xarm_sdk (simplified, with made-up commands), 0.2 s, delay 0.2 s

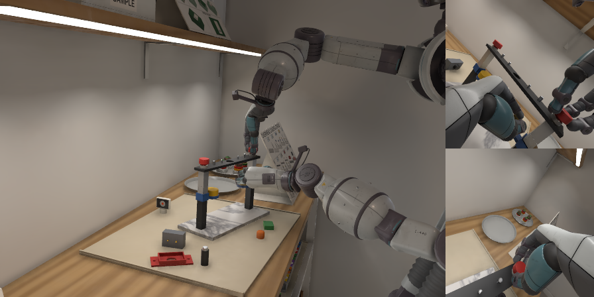R 619 78 1058, -1 0 -100, 34 -94 0, 20, tips 21 37 153, 34 76 154, 8 79 154. L 626 124 968, 60 -76 -27, -79 -62 -1, 0, tips 21 -46 153, 24 -71 155, 8 -54 93. Base. Camera 303 1468 1327, 28 -94 -19, -95 -30 5
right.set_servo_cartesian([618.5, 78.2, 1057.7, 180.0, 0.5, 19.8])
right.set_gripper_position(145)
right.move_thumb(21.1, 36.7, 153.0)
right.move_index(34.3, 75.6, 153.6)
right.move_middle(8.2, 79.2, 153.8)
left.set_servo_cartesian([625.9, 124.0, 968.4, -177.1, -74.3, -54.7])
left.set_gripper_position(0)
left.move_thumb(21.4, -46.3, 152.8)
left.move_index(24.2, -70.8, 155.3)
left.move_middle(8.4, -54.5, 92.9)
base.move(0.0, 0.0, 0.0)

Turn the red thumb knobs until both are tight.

right.set_servo_cartesian([618.7, 78.0, 1055.7, 180.2, 0.5, 20.0])
right.set_gripper_position(169)
right.move_thumb(18.8, 34.7, 152.7)
right.move_index(34.4, 78.0, 153.4)
right.move_middle(8.2, 82.5, 154.0)
left.set_servo_cartesian([626.6, 124.1, 968.3, -177.0, -74.3, -54.8])
left.move_thumb(20.5, -46.0, 152.6)
left.move_index(24.9, -70.6, 155.1)
left.move_middle(8.3, -54.5, 93.1)
base.move(-0.1, 0.1, 0.0)
